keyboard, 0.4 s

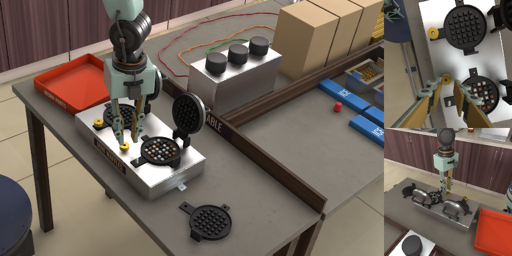R -83 982 1143, 0 100 1, 93 -1 36, 29. Base. Camera 1045, 7 63 77, 99 -10 0

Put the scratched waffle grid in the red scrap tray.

> d58 r6 s20 e29 x6
